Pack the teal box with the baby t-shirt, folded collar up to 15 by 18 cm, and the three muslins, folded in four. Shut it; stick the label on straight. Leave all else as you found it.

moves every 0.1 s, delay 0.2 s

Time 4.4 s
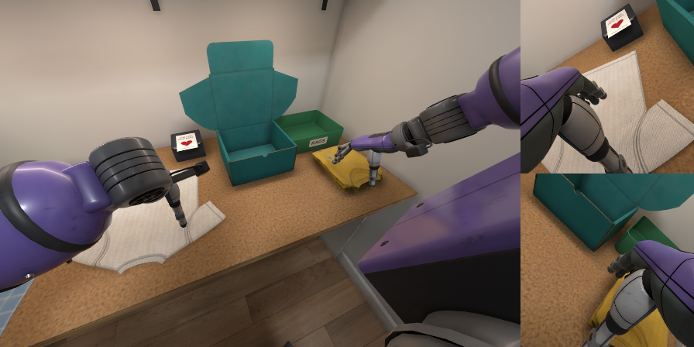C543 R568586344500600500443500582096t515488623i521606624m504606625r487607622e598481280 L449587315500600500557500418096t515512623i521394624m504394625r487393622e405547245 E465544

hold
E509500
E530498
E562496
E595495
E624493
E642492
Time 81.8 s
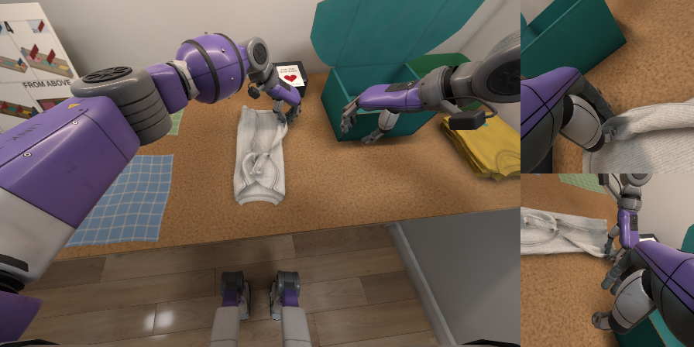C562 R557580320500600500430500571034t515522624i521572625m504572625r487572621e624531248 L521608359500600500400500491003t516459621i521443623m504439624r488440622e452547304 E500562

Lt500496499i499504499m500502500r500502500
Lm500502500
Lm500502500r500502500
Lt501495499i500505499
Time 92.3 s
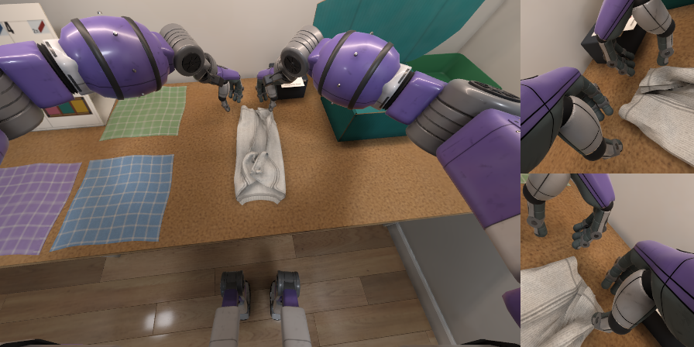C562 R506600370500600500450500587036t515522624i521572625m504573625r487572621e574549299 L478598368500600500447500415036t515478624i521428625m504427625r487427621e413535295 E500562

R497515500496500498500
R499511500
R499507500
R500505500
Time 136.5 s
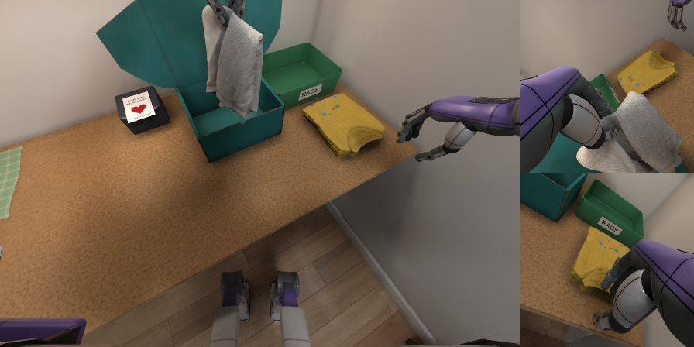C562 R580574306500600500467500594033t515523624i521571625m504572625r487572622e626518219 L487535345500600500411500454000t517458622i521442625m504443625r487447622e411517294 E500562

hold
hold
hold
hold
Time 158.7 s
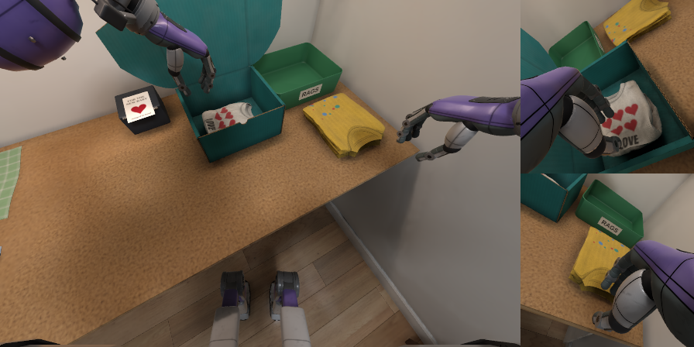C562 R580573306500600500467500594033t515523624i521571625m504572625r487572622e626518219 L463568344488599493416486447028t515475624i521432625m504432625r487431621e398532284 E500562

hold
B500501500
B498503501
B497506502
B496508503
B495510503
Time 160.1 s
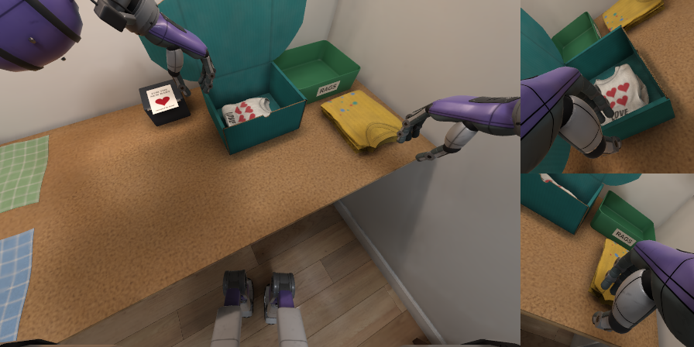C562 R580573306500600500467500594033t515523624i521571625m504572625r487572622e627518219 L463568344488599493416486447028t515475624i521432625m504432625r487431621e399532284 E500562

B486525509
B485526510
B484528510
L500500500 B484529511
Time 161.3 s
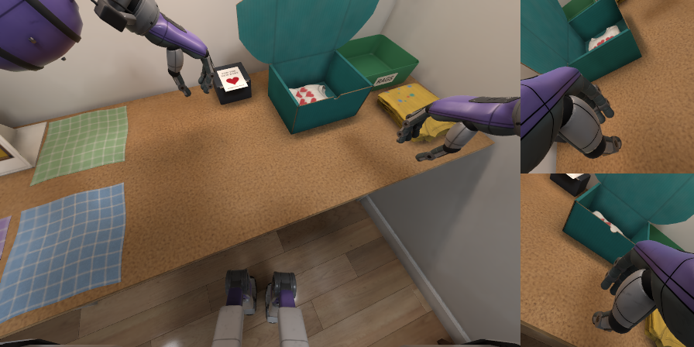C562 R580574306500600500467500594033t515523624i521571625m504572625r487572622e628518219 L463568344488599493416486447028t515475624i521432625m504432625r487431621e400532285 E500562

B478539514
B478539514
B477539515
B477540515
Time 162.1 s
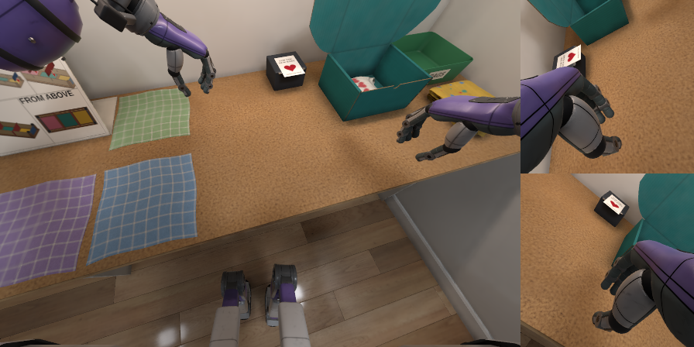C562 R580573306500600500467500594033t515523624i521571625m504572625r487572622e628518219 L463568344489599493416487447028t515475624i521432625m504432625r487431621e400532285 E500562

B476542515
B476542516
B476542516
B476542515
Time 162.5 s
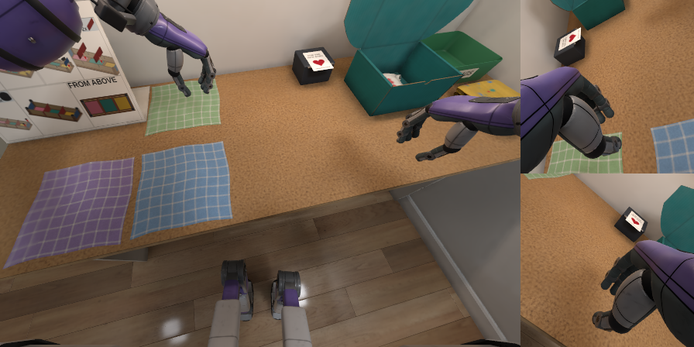C562 R580573306500600500467500594033t515523624i521571625m504572625r487572622e628518219 L463568344488599493416486447028t515475624i521432625m504432625r487431621e400532285 E500562

B476542515
B477541515
B478539515
B478539514
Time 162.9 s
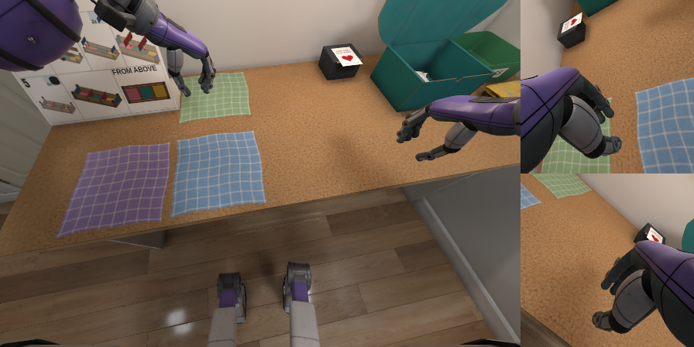C562 R580573306500600500467500594033t515523624i521571625m504572625r487572622e629518219 L463568344489599493416487447028t515475624i521432625m504432625r487431621e400532286 E500562

B477539514
B478538514
B479537514
B480536513
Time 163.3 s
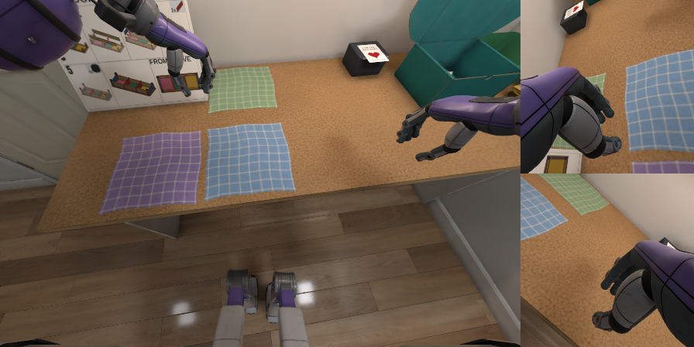C562 R580573306500600500467500594033t515523624i521571625m504572625r487572622e628518219 L463568344489599493416487447028t515475624i521432625m504432625r487431621e400532285 E500562

B480536513
B480535513
B481534513
B482533512
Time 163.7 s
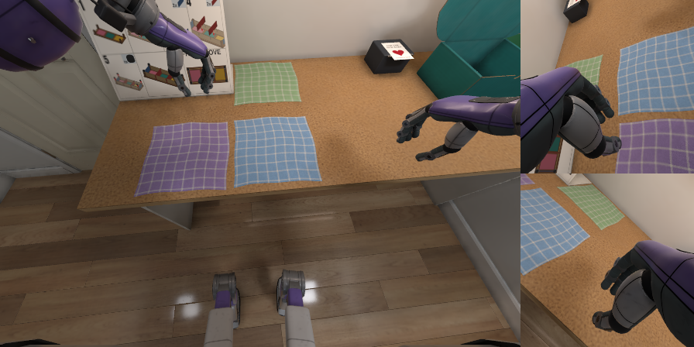C562 R580573306500600500467500594033t515523624i521571625m504572625r487572622e628518219 L463568344488599493416486447028t515475624i521432625m504432625r487431621e400532285 E500562

B483531511
B483530511
B483529510
B484528510
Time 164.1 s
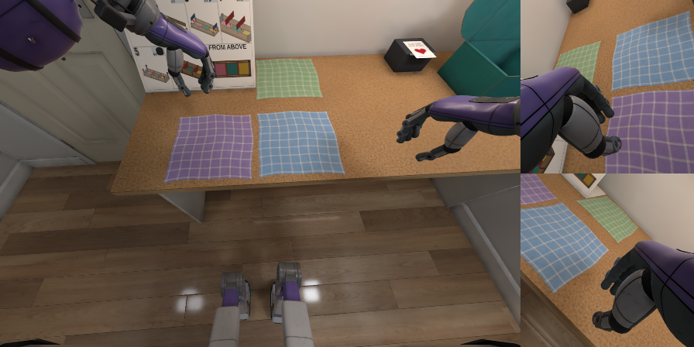C562 R580573306500600500467500594033t515523624i521571625m504572625r487572622e628518219 L463568344489599493416486447028t515475624i521432625m504432625r487431621e399532285 E500562

B486525509
B487524509
B488522508
B488521508
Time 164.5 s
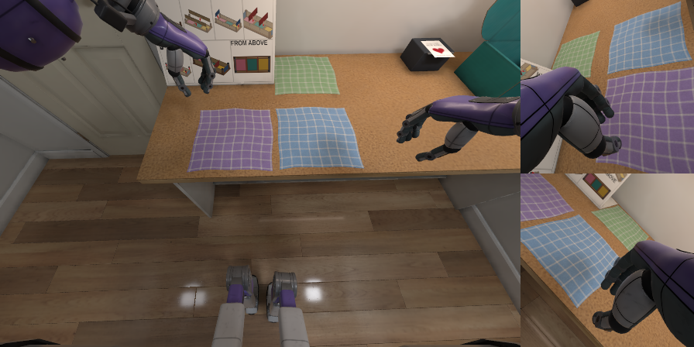C562 R580573306500600500467500594033t515523624i521571625m504572625r487572622e628518219 L463568344489599493416487447028t515475624i521432625m504432625r487431621e399532285 E500562

B489519507
B490517506
B491516506
B493514505
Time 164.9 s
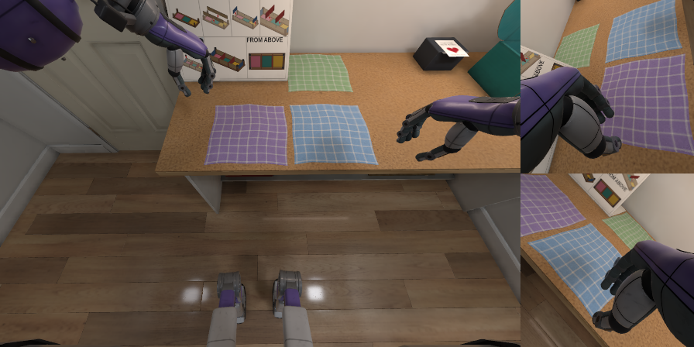C562 R580573306500600500467500594033t515523624i521571625m504572625r487572622e627518219 L463568344489599493416487447028t515475624i521432625m504432625r487431621e399532284 E500562

B494512504
B494510504
B495508503
B496506502
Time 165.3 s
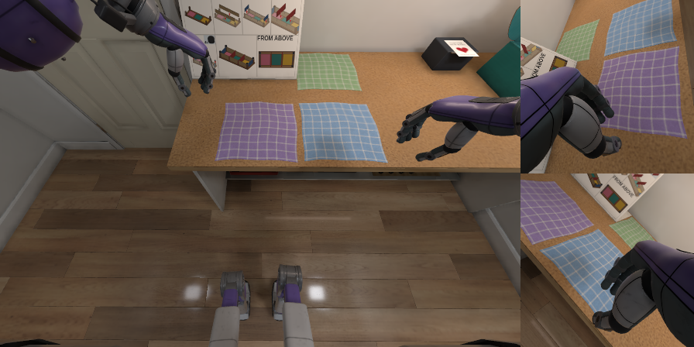C562 R580573306500600500467500594033t515523624i521571625m504572625r487572622e627518219 L463568344489599493416487447028t515475624i521432625m504432625r487431621e398532284 E500562

B498504501
hold
hold
hold
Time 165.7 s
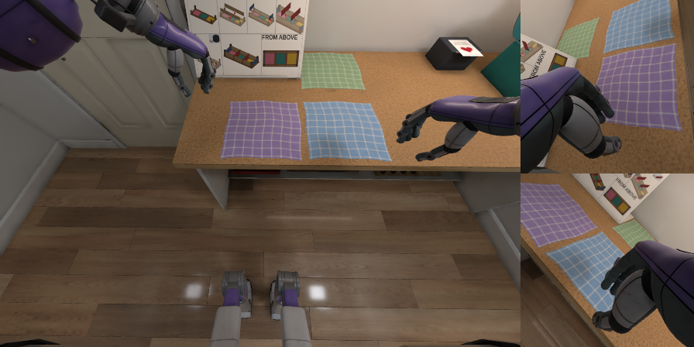C562 R580573306500600500467500594033t515523624i521571625m504572625r487572622e626518219 L463568344489599493416487447028t515475624i521432625m504432625r487431621e398532284 E500562

hold
hold
R492500510500501500500t500502500i500498500m500498500r500498500 L502500505501497500500t500499500i500501500m500501500r500501500
R485501520500503500500i500499500m500499500r500496500 L504501510501493499500t501496499
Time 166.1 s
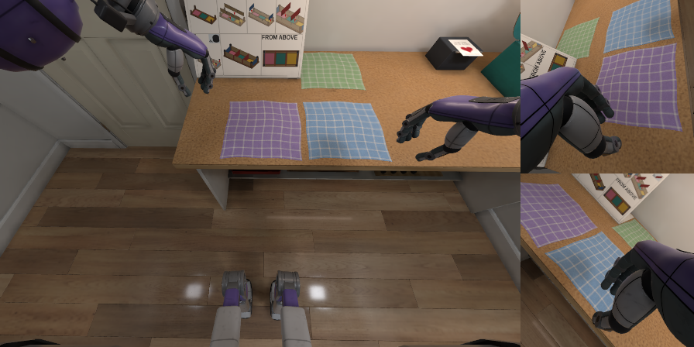C562 R580573306500600500467500594033t515523624i521571625m504572625r487572622e626518219 L463568344488599493416486447028t515475624i521432625m504432625r487431621e397532284 E500562

R477502531500504500500t501507499i500497500m500498500 L506503515501489499500t500499500
R473503536500505500500t501500500i500499500m499500500 L507505517502487499500
R471505538501505500500t500504499i500497499m500498499 L507506517503486498500
R472506538501505500500t500499501i500498500m500498500 L507508517503485498500
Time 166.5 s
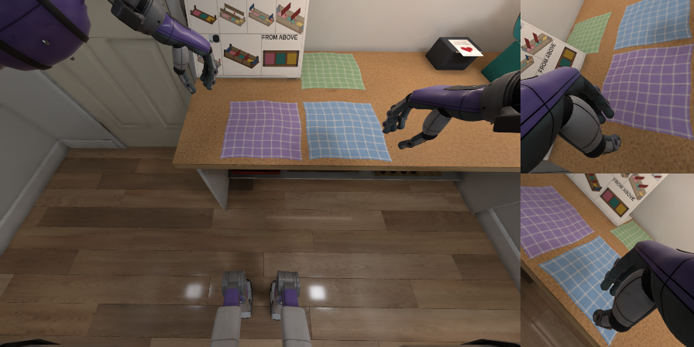C562 R573574315500600500471500596027t515527624i521569625m504570625r487568622e627523230 L465569348490599493423488438025t515473624i521433625m504433625r487432621e399532285 E500562

R474507536501506500500t500502500m500499500 L507510517502486499500
R474508536501506500500t500507499i500496500m500498500 L507512518502486499500
R475509536501505500500t500499500i500500501m500499500e480514544 L506514517503486498500
R475510535501505500500i500501500 L506515517503485498500
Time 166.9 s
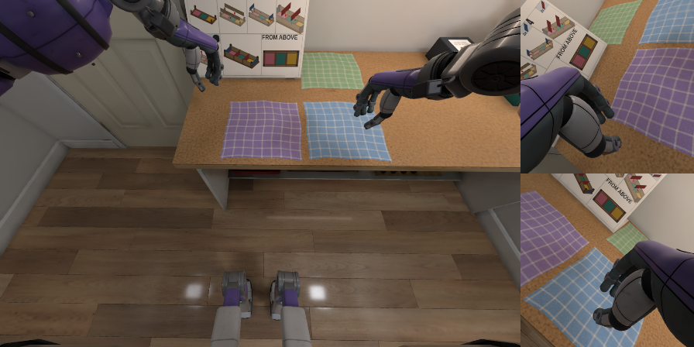C562 R561577331500600501479499598025t515528624i521567625m504568625r487568622e623533252 L468572356494600495437492423026t515474624i521433625m504433625r487432621e402534288 E500562

R476511535501505500500 L506516517503486499500
R477513534500505500500 L506516517503486499500e511505507
R478514533500505499500 L506518516502486498500e510504506
R478513533501506500500 L505519516502486498500e512508506
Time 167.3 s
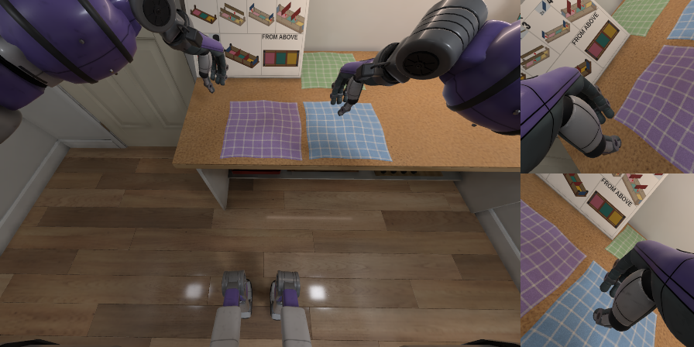C562 R551581346499600501486499599025t515527624i521567625m504567625r487568622e614539270 L470578363497600497455496411026t515474624i521433625m504433625r487432621e406537291 E500562

R479514532502505500500 L505520516502486499500
R480516532502505500500 L505519516503486499500
R481520531501504500500 L506521515503486499500
R481524531501504500500 L505523515502487499500
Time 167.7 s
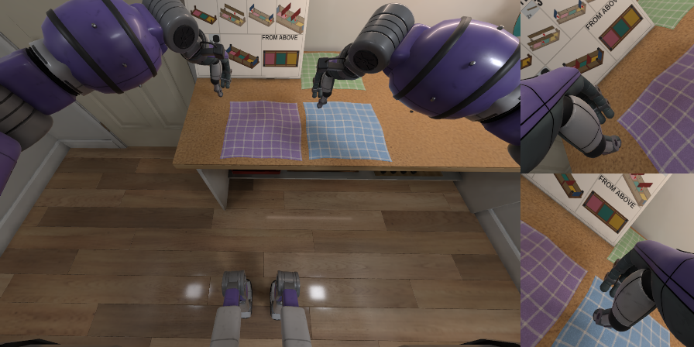C562 R542587359500600502494498600026t515527624i521567625m504567625r487568622e602544283 L473587370499600499474499403026t515474624i521433625m504433625r487432621e412540293 E500562

R482528529501503500500 L505527515502489500500
R483530527502503500500 L505530515502490500500
R488525522502502500500 L504527512501492500500
R492518515501502500500 L502519508501495500500
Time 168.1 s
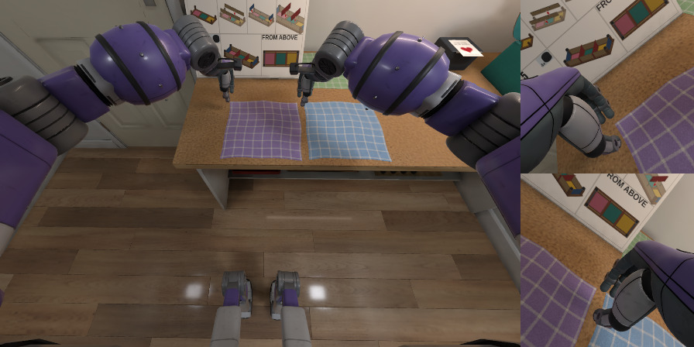C562 R534598372500600502499498600026t515527624i521567625m504567625r487568622e588549291 L475597377500600502492502400026t515474624i521433625m504433625r487432621e419546296 E500562

R496509508 L501510503
L500503501501499500500
hold
hold
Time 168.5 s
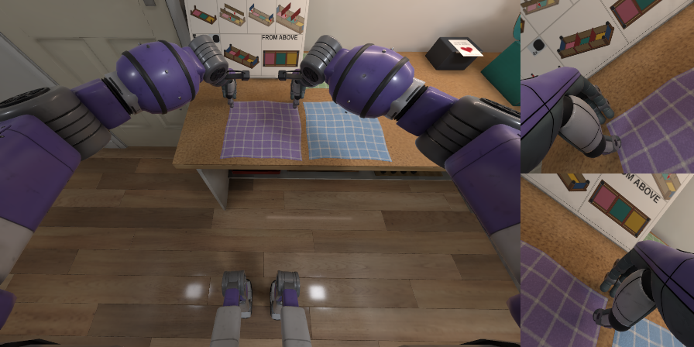C562 R530604378500600503502497600026t515527624i521567625m504567625r487568622e580553295 L476604380500600503498503400026t515474624i521433625m504433625r487432621e425550297 E500562

hold
L500500500
hold
L500499500
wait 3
R499505500 L501505499
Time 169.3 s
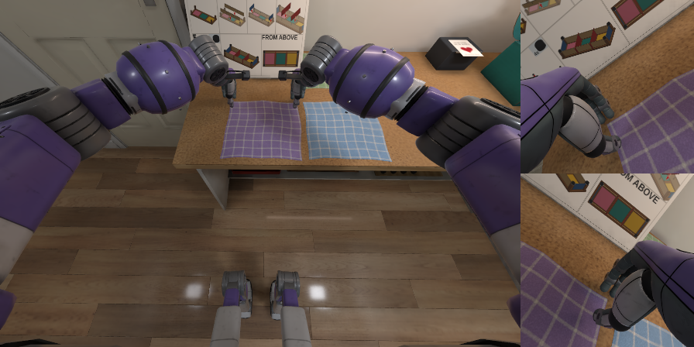C562 R530604378500600503501497600026t515527624i521567625m504567625r487568622e580553295 L476604380500600504499504400026t515474624i521433625m504433625r487432621e425550297 E500562

R498510499 L503509499
R498510499 L503510499e503501501
R500506500 L502507500
R501504500 L501504500
R500504500 L500504500
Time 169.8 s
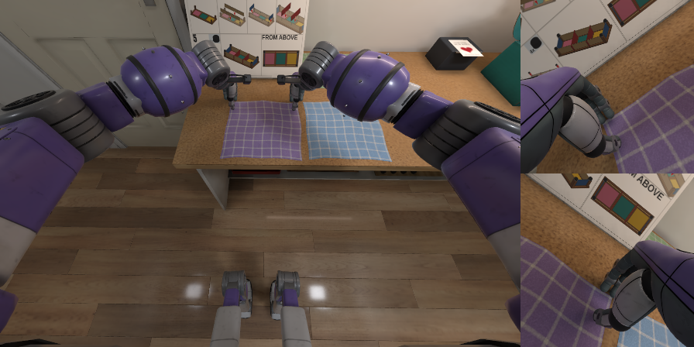C562 R530607378500600503501497600026t515527624i521567625m504567625r487568622e579554294 L476607379500600503499503400026t515474624i521433625m504433625r487432621e425551297 E500562

R500503500
hold
hold
R500501499r500496500 L500503499i500499500m500501500r500504500
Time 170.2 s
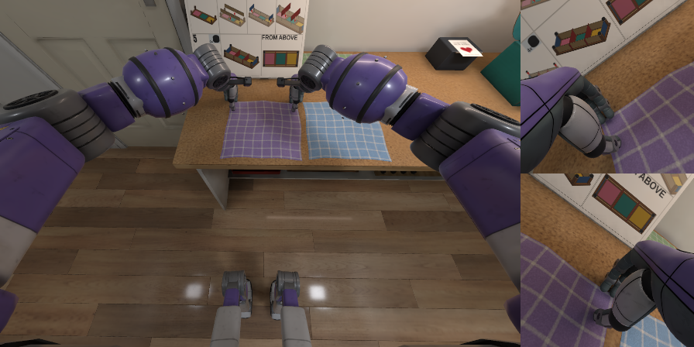C562 R530608378500600503501497600025t515527624i521567625m504567625r487568622e579555294 L477608380500600504499504400026t515474624i521433625m504433625r487432621e426551297 E500562

R500501498t500505499i500498499m500499500r500495500 L500503498t501495499i500502500m500502499r500506500
R500501498t500501500i500498500r500498500 L499503497t501499500i500501500m500502500r500501500
R500501498t500503500i500497500m500496500r500497500e503498500 L499502497t501497500i500504500m500505500r500504500
R500501498t500502501e504497500 L500502497i500504500
R500501497t500502501i500496501m500496501r500495500 L500502497t500498501m500505500r500504500
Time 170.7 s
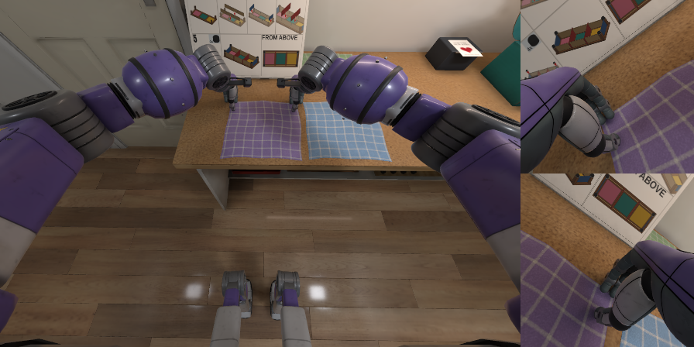C562 R530608377500600503502497600021t515529624i521565625m504566625r487564622e579555294 L477608379500600504499504400021t515471624i521434625m504435625r487435621e425551297 E500562

Rt500502500i500496500m500496500 L500502497i500504500m500504500r500503500
R500501498t500503500i500495500m500495500r500495500 Lt500498501i500504500m500505500r500504500
R500501497i500494500m500494500 L499502497t500498501r500504500
R500501497t500502501 L499502497t501497500i500504500
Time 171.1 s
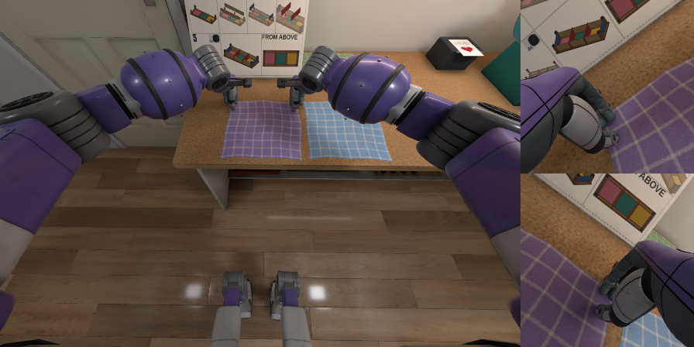C562 R530608376500600503501497600013t515533624i521561625m504561625r487559622e581554294 L477608378500600504499504400011t514466624i521439625m504441625r487440621e424551297 E500562

Rt500502501 Li500501500r500504500
Rt500503499i500496499m500498499r500495500 Lt501494498i500504499m500503499r500505500
Rt501509497i499493498m500496499r500493500 Lt500497500i500504500m500503500r500502500
Rt501513495i499491497m500495498 Lm500505500r500505500
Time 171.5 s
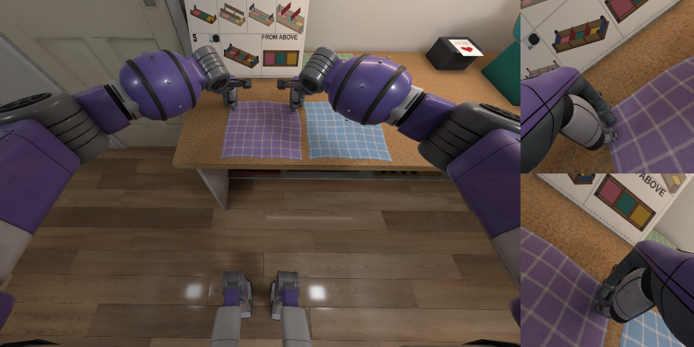C562 R530608375500600503501497600003t515537624i521556626m504556626r487556622e581554294 L477608377500600504499504400004t515463624i521443625m504444625r487445621e424551296 E500562

Lt500499501i500503500r500505500
Lt500497501i500504500m500505500
Rt500495502i500500501m500500501r500497500 Lt500496500i500504500m500505500r500503500
Rt500498502i500497500m500498501 Lt500495500i500504500
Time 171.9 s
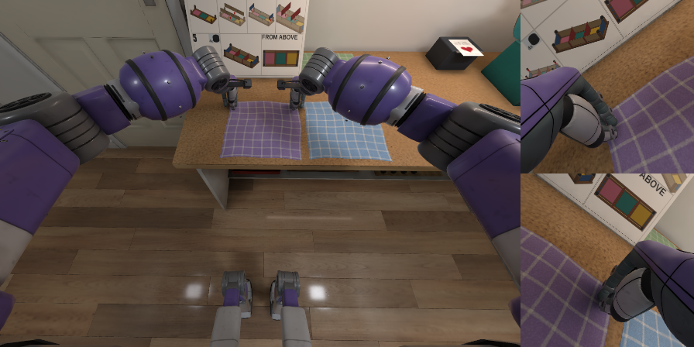C562 R530608375500600503501497600000t515543622i521552625m504552624r487550622e581554294 L477608377500600504499504400000t515460624i521447625m504449625r487451622e424552296 E500562

Ri500496500m500497501 Lt500494500i500505499m500503500
Rt501503501i501495499m500496501 Lt500493499
Rt500504501m500496501 Lt501492497i499505498m500503498
Rt500505500m500497500 Lt501485495i499510496m500505497
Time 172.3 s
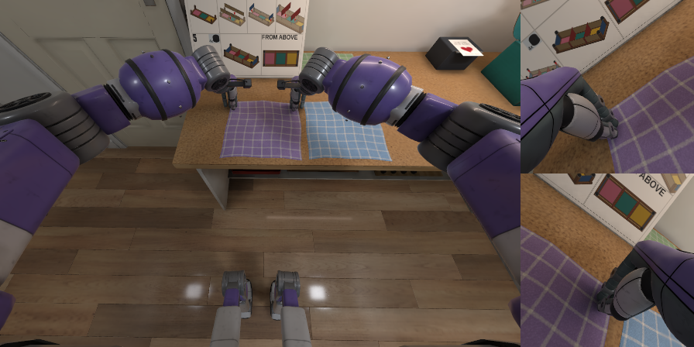C562 R530608375500600503501497600000t515540624i521551626m504550625r487547622e581554294 L477607377500600504499504400000t515459626i521449626m504452626r487453622e424551296 E500562

Rt500507499 Lt502480493i499512495m500506497
Rt501508497i499495498m501497498
Rt502513495i498492497m501496498
Rt502517493i498489496m501495497
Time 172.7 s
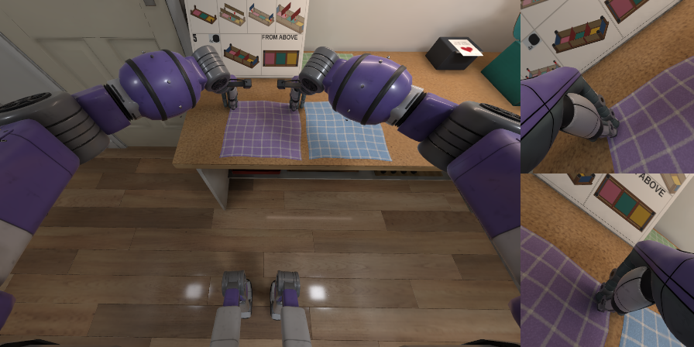C562 R530608375500600503501497600000t514542626i522551626m504548626r487547622e581554294 L477608377500600504499504400000t515457625i523450625m504453626r487453622e424551296 E500562

hold
Rt502515494
hold
hold
hold
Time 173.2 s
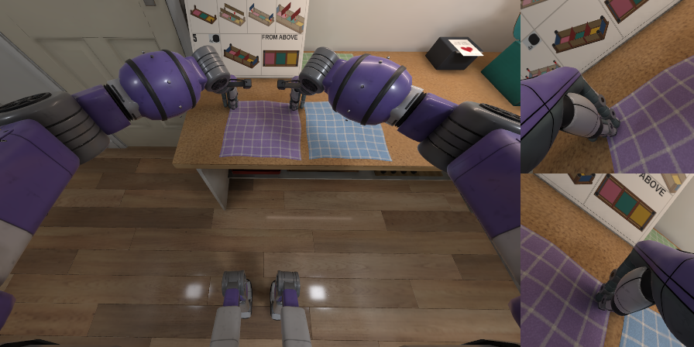C562 R530608375500600503501497600000t515543624i522550625m505547625r487547622e581554294 L477608377500600504499504400000t515456625i524451625m503454625r487453622e424551296 E500562

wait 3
R499497500t502513495i498491497m500497498r500501500 L500498500t502485495i497509497m501503498r500499500
R498494500t501508497i499495498m500500499r500503500 L501495500t501491497i497506498m500500499r500498500
Rt500496499i500507501m499508500r500508500 L502495501t500504499i498496500m500491501r500491500
Rt500490500i500510500m500512500r501509499 Lt500510499i498493499m500489500
Ri500510500m500510500r501509500 L500499500t501508499i500491500m500490500r501491500
Ri499505499m500506500r500507500 Li500489501m501494500r500494500
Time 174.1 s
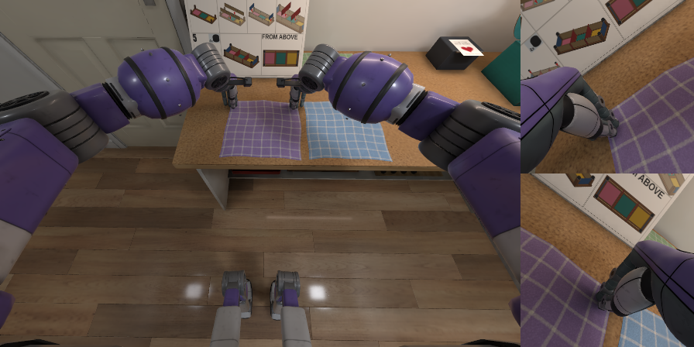C562 R530606375500600503502497600000t515543624i522552626m504549625r487550621e581553294 L477606377500600504499504400000t514458625i522450626m503451625r487450622e424551296 E500562

Li500495500r500496500
hold
hold
Rt500497500i500502500m500503500r500503500 Lt500502500i500498500m500498499r500498500
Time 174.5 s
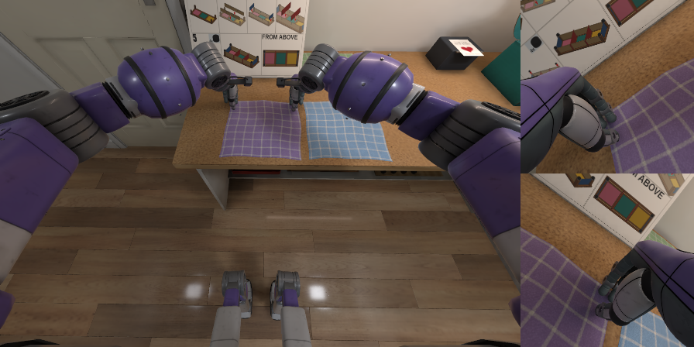C562 R529606375500600503501497600011t515534624i521560625m504559625r487560621e581553294 L477606377500600504499504400011t515466624i521439626m504441626r487440621e424551296 E500562

Lt500503500i500497500m500497499r500497500
hold
hold
Rt500497500i500503500m500503500r500503500 Lt500503500i500497500m500497500r500497500
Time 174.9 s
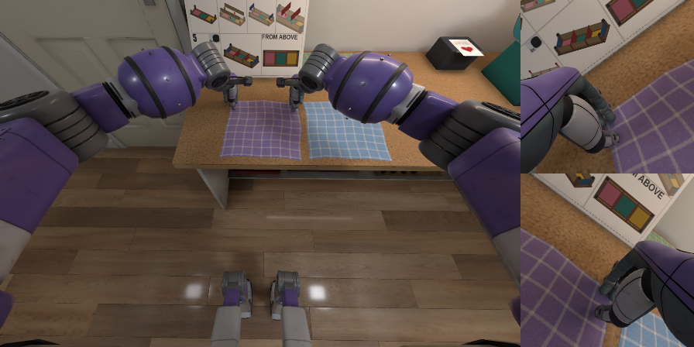C562 R529606375500600503501497600015t515531624i521562625m504562625r487563621e581553294 L477606377500600504499504400014t515468624i521438625m504438625r487438622e424551296 E500562

Lt500503500
R499500500 L501500500
hold
Rt500497500i500503500m500503500r500502500 Lt500503500i500497500m500497500r500497500
Rr500503500 Lt500503500
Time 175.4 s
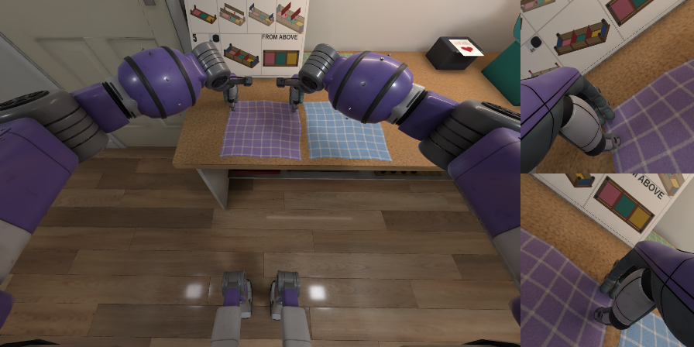C562 R529606375500600503501497600021t515528624i521565625m504565625r487566621e581553294 L477606377500600504499504400021t515471624i521435625m504435625r487434622e424551296 E500562

hold
hold
Rt501497500i500503500m500503500r500502500 Lt500503500i500497500m500497500r500497500
Rr500503500 Lt500503500
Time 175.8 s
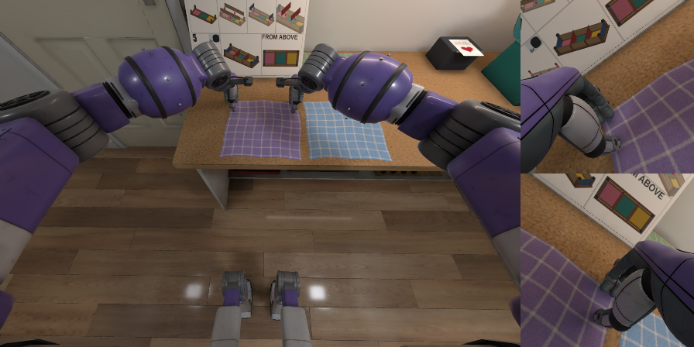C562 R529606375500600503501497600027t514526624i521568625m504568625r487569621e581553294 L477606377500600504499504400027t515474624i521432625m504432625r487431622e424551296 E500562

hold
Rt500499500
Rt500497500i500503500m500503500r500502500 Lt500503500i500497500m500497500r500497500
Rr500502500
Rr500502500 L501501500
hold
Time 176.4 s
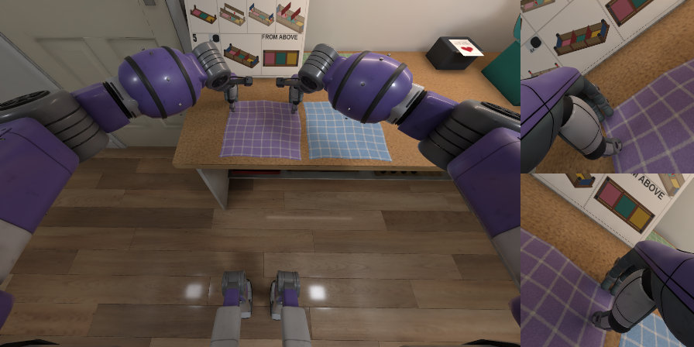C562 R529606375500600503501497600033t515523624i521571625m504571625r487572621e581553294 L477606377500600504499504400033t515477624i521429625m504429625r487428622e424551296 E500562

R499500500t500497500i500503500m500503500r500503500 Lt500503500i500497500m500497500r500498500
Rt500496500i500504500m500504500r500504500 Lt500505500i500496500m500496500r500496500
Rt500496500
hold
